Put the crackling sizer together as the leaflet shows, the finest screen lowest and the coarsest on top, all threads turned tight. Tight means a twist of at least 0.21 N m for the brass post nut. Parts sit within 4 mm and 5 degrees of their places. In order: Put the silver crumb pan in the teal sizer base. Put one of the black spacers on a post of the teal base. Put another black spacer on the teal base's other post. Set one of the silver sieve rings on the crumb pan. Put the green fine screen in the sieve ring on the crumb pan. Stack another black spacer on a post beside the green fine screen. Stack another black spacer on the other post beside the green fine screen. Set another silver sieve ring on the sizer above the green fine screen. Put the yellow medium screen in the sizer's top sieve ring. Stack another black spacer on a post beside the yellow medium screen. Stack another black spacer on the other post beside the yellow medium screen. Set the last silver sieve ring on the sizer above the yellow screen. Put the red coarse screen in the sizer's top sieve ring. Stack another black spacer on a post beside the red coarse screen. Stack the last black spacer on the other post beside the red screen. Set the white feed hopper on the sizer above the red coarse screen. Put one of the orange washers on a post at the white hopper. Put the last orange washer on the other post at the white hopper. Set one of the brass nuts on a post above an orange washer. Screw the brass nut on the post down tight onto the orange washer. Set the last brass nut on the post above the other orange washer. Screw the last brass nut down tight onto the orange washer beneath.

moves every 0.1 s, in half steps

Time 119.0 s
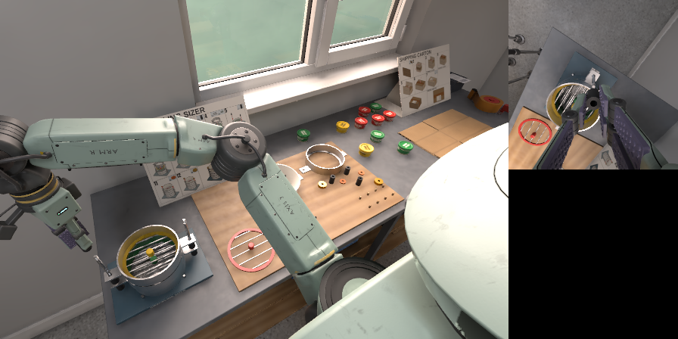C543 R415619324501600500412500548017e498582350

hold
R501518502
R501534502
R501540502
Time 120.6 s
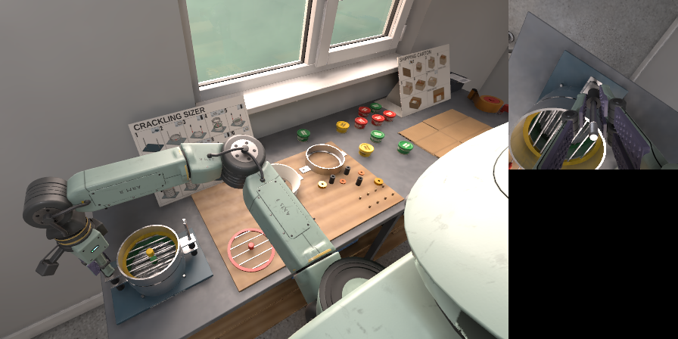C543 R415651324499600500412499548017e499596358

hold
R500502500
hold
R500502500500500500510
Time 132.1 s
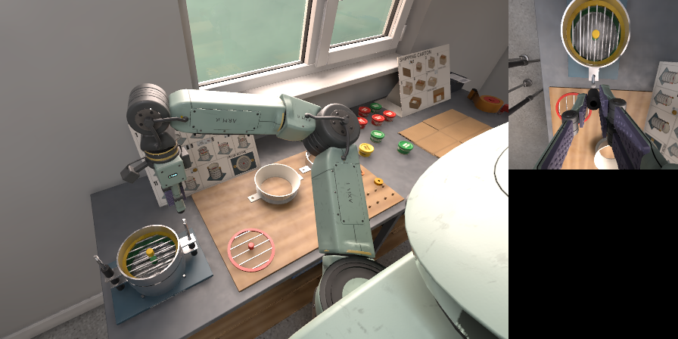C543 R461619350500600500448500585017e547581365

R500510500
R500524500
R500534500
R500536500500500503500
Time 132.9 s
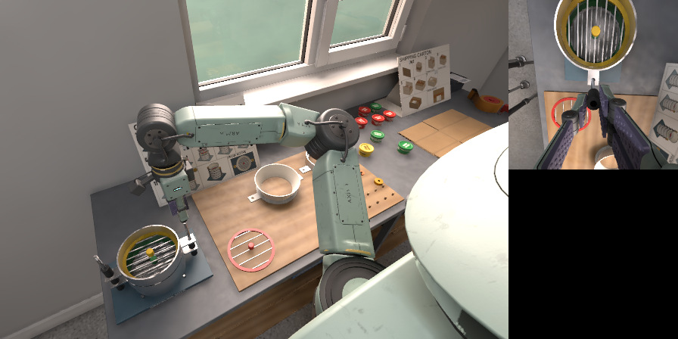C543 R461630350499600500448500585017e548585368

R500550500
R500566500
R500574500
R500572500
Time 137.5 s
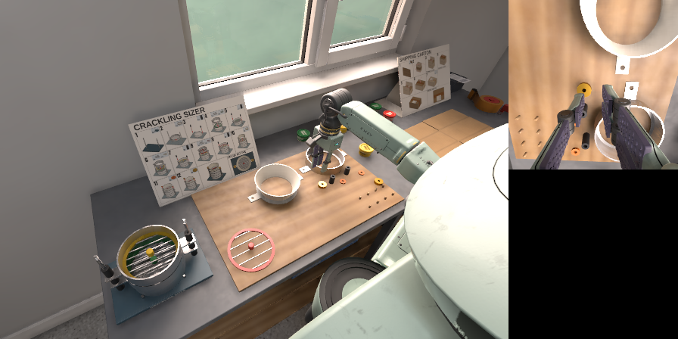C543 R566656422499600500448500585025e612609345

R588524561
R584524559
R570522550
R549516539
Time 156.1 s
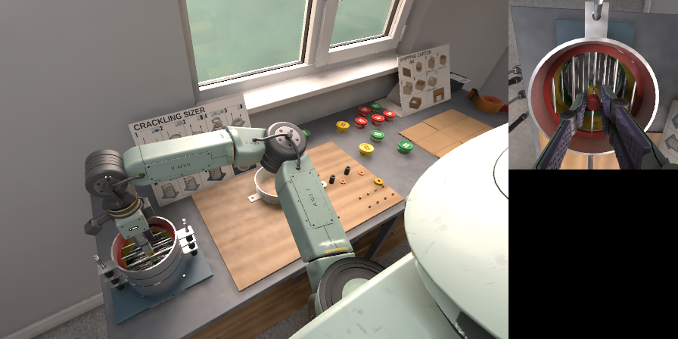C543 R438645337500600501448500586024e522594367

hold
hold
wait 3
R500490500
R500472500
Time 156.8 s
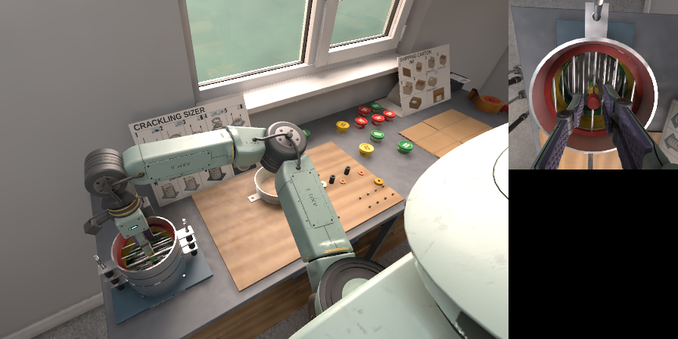C543 R438645337501600501448500586027e522594367

R509456506
R524450515
R546448528500498500500
R566444541
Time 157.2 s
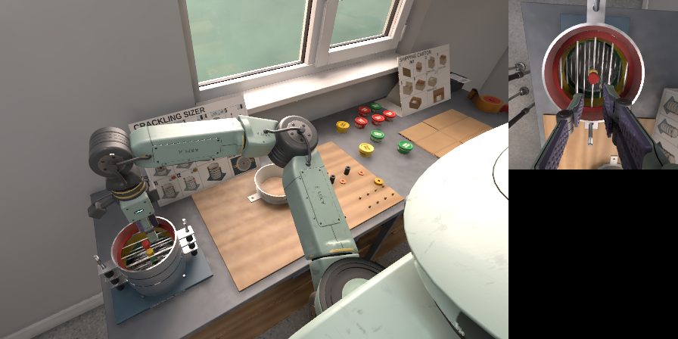C543 R444633341500600501448499585027e527590367

R581452549499498498500
R591466555499496498500
R595486557
R597502560
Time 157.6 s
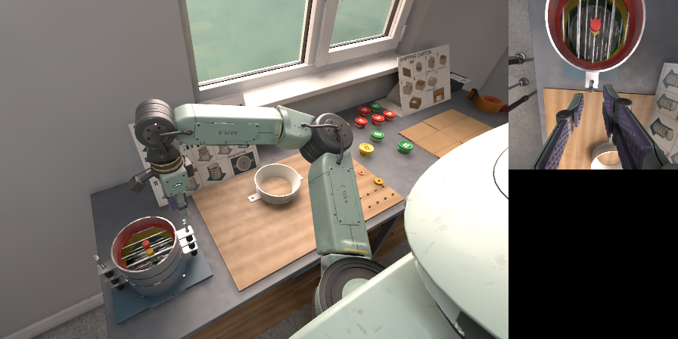C543 R463627352500600500446500584027e546589369

R596516558499498498500
R594522559499496498500
R593526558e602512483
R595528557500498500500e601506475
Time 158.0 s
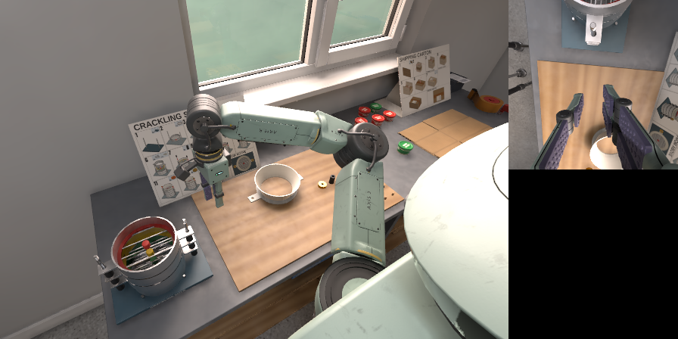C543 R483632365500600500444500583027e568594368

R595528557502498499500e597514473
R595528557500496500500e591502462
R593528558e584504459
R593524558500498497500
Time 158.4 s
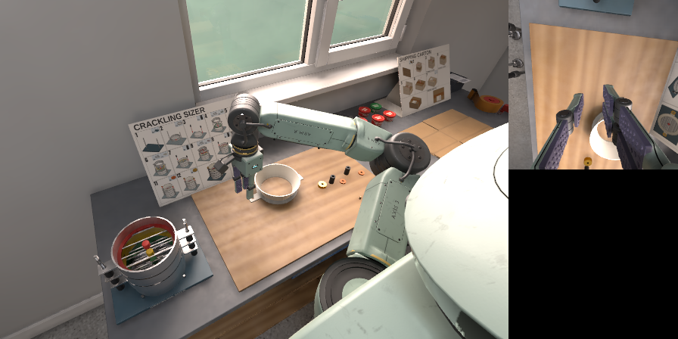C543 R503638377500600500443500582027e588596361

R593526558500498497500e571516462
R592528556500498500500e565500454
R595526557500498500500e562510456
R592524556502496499500e552520463
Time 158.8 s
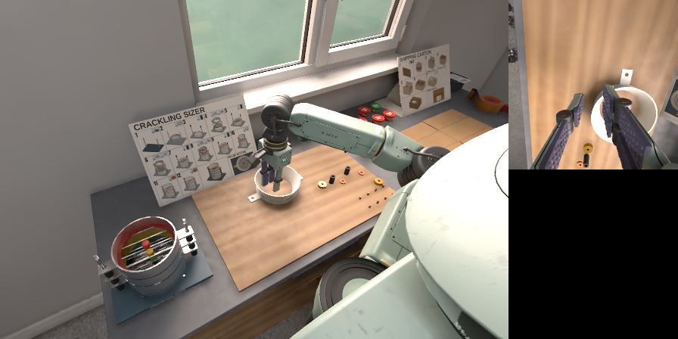C543 R523643389500600500441500581027e602599352

R593528558e546528468
R592528556500498500500e541512464
R593528555500498500500e534494462
R595526557502498499500e530500467
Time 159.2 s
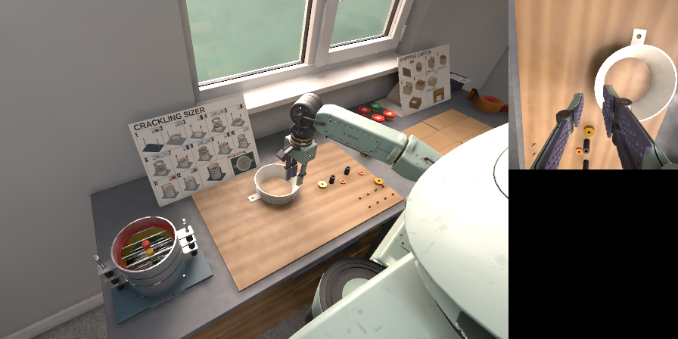C543 R540649399500600499440500580027e611602345

R593526558502496499500e525514476
R592526556e519524486
R593528558502498499500e516524488
R593528558502498499500
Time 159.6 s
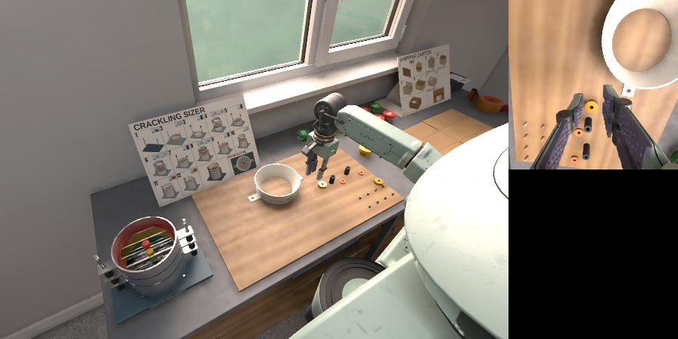C543 R562655413500600500438500578027e615606341

R592526556
R587524553502498499500
R574520545
R552516533502498499500
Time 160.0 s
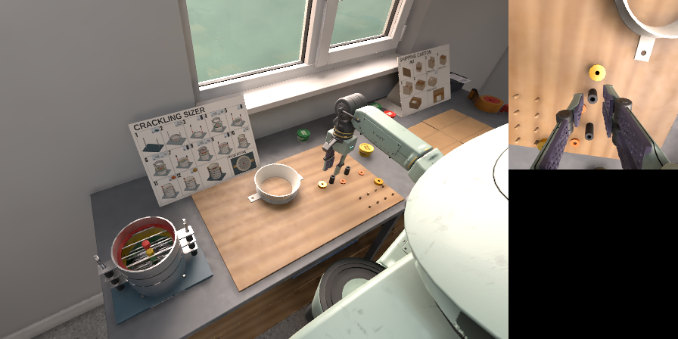C543 R579660423500600500437500578027e616610341

R530510520
hold
hold
R500498500500500500500
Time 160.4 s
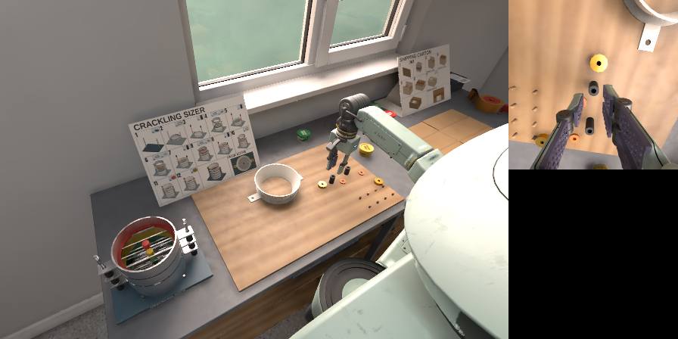C543 R582661424500600500436500577027e616610341

hold
hold
R498514501
R498530501
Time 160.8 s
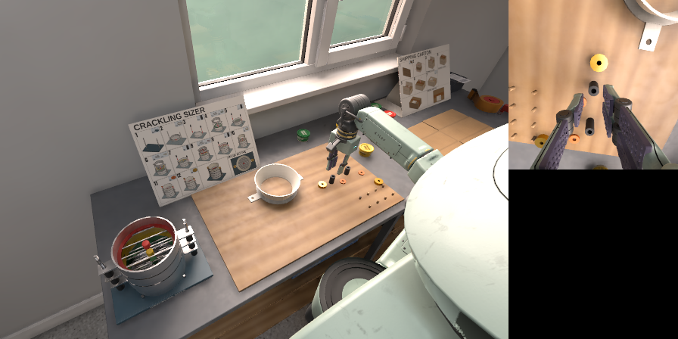C543 R582662425500600500436500577027e616611342

R498542501
R499544498
R499540498
R500532500
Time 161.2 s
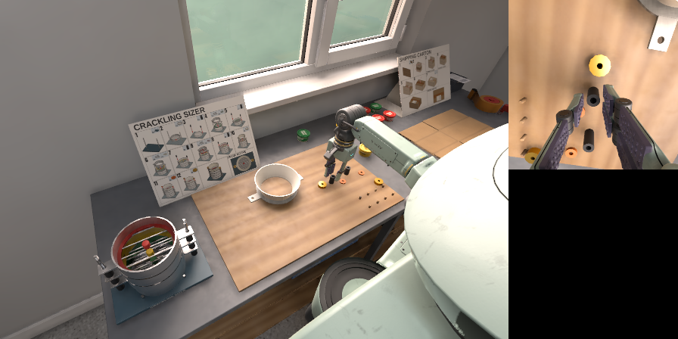C543 R581671425500600500436500577027e617615341

R500520500
hold
hold
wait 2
R500498500500500500486
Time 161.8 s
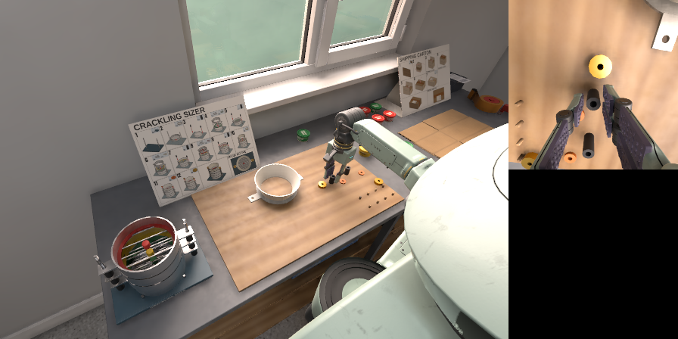C543 R581672424500600500436500577027e617616341

hold
hold
hold
hold
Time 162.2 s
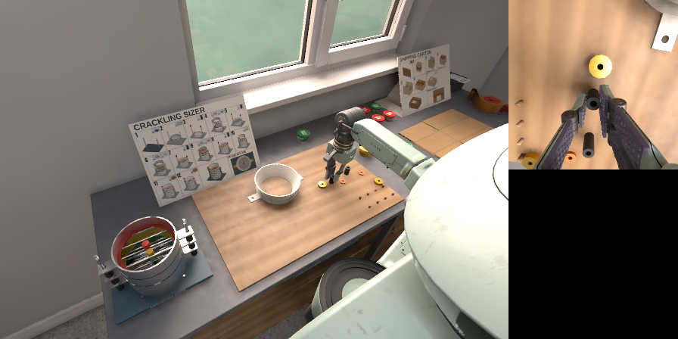C543 R581672424500600500436500577017e617616341

R500500500500500500493
R500500500500500500493
R500500500500500500504
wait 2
R500498500
R500484500
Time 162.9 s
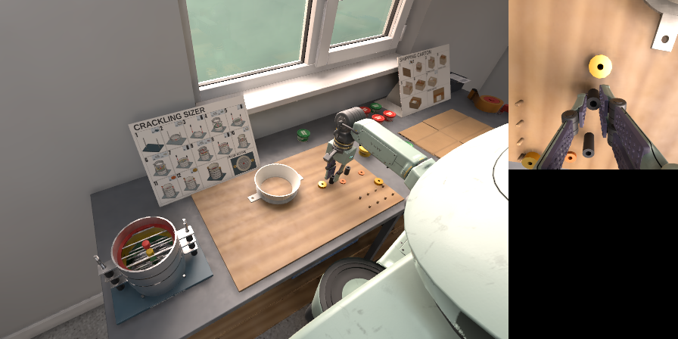C543 R581672424500600500436500577017e617616341

R499466498
R484454489500498500500
R464452479500496500500
R439454465500494500500
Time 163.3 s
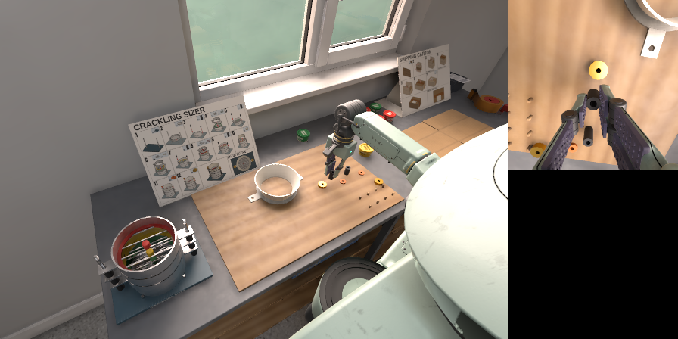C543 R578664422500600500435500576017e617612341

R419458451500494500500
R409464445500494500500
R405466443498494501500
R405466443498494501500
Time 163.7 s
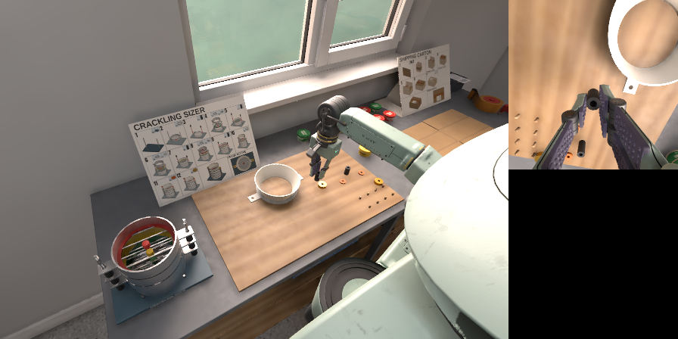C543 R563657413500600501432499574017e616607341

R405466443498494501500
R405468443498494501500
R407468445497494500500
R404468442498494501500
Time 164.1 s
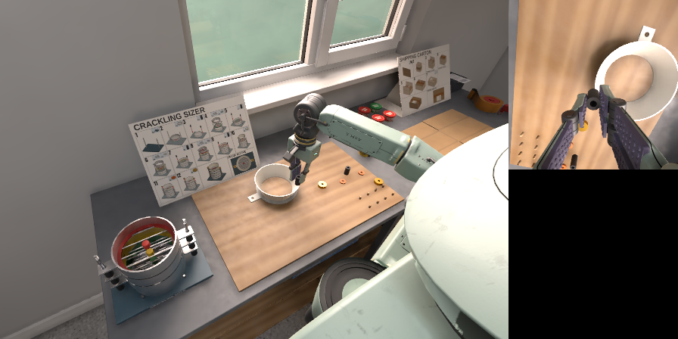C543 R543650401500600501429500571017e611601345

R405468443498494501500
R405466443498494501500
R407466445498494501500
R407468445498494501500
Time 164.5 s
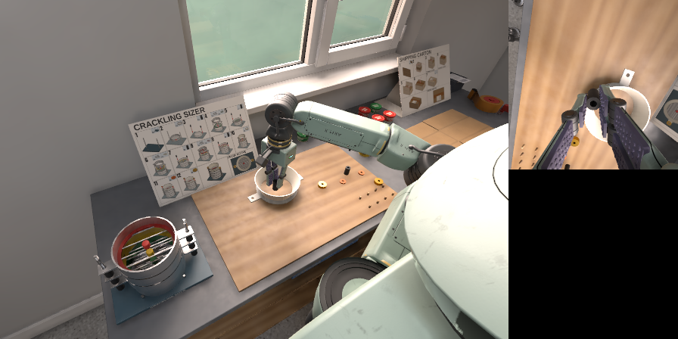C543 R521642388501600500426500567017e602595351

R407468445498494501500
R407468445500494500500
R407468445501494502500
R407468445500494503500
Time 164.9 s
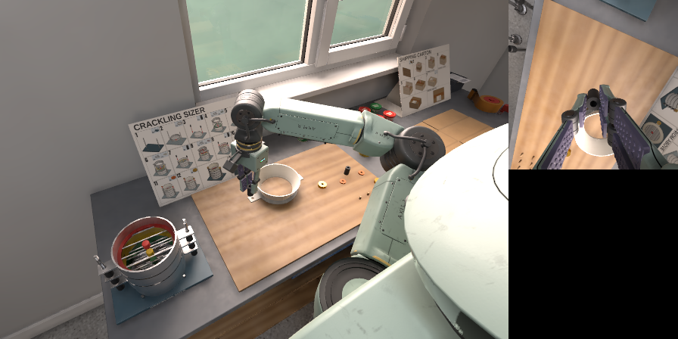C543 R501635376501600501423500564017e588588357

R408466444498494501500e420484533
R407466445498494501500e412496536
R405468443500494500500e407490529
R408470444500494500500e408476514
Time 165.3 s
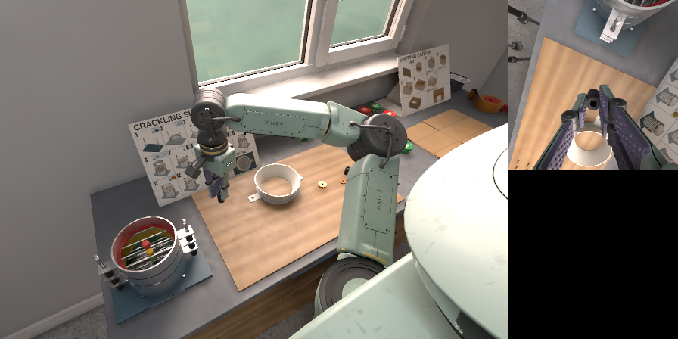C543 R481628364501600500420501560017e569585364

R407468445501492502500e404486515
R405472443500492503500e398502517
R403476443498494501500e393498507
R401484441500494500500
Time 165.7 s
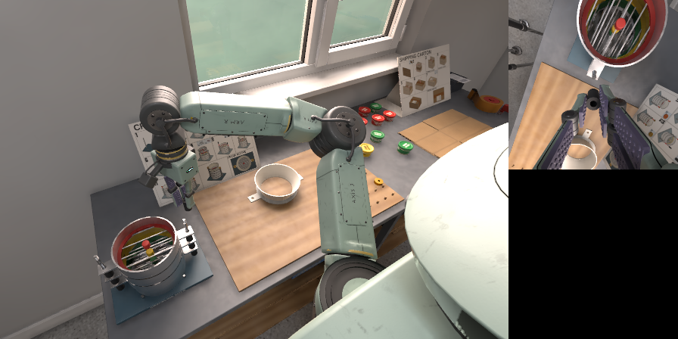C543 R461622352501600500417501556017e548582366

R401488441501494502500
R403494440501494502500e393502487
R405496443500494503500e392520489
R401498441500494503500
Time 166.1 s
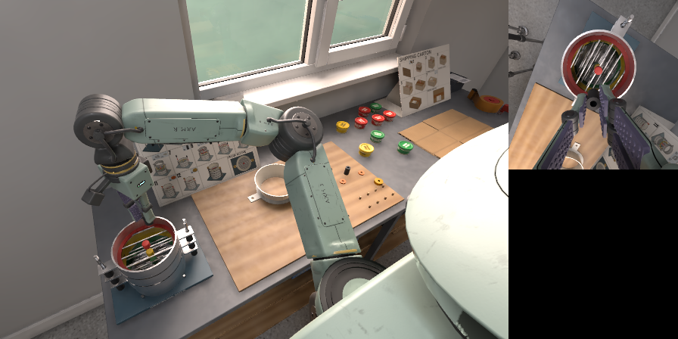C543 R441620340501600500415501553017e524583363

R403498443501494502500
R405498443501494502500
R411498447501494502500
R430498460
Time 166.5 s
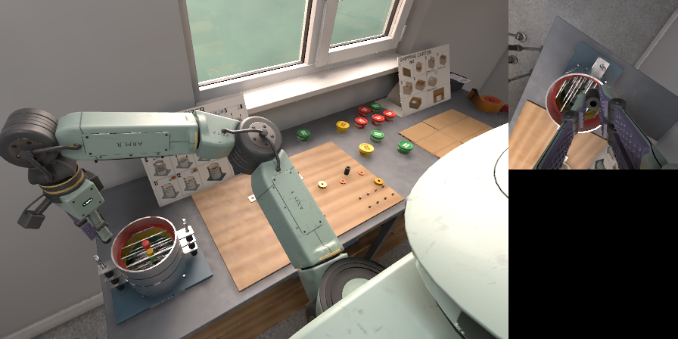C543 R421620328501600500413501549017e503583354

R455498474500498503500
R479500488500498503500
hold
hold
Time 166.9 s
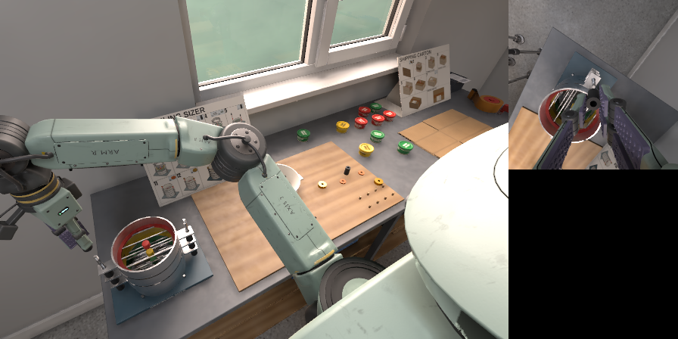C543 R415619324500600500412500548017e498583350

hold
hold
hold
R498516501
R497532500
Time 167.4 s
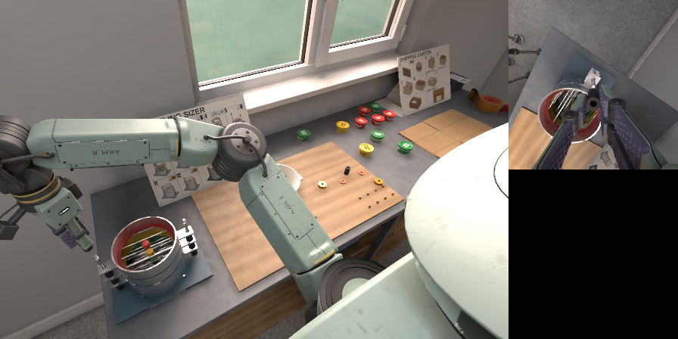C543 R415620324500600500412500548017e498583351

R499538498
R500534500
R500528500
R500526500
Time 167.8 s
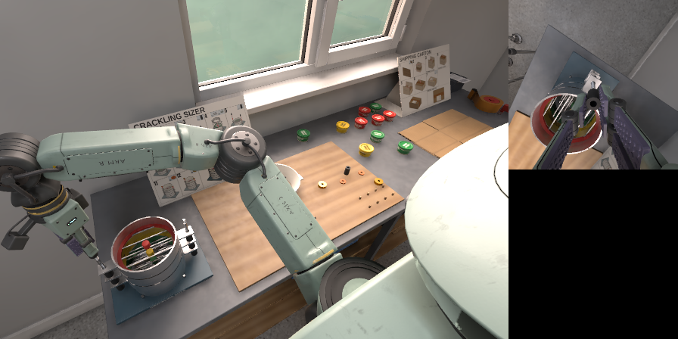C543 R415628324500600500412500548017e498587353

R500528500
R501536502
R500546500
R500554500
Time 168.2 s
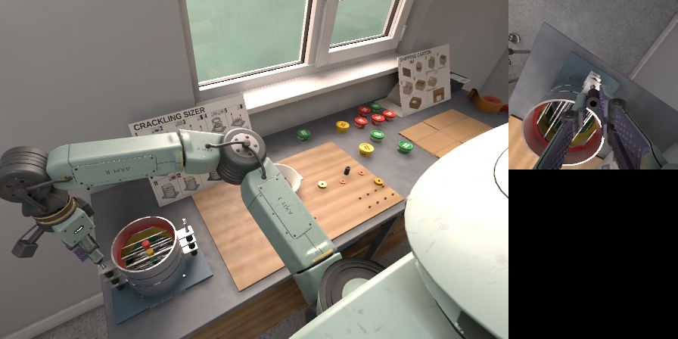C543 R415635324500600500412500548017e498590355

R500544500
R500528500
hold
R500506500
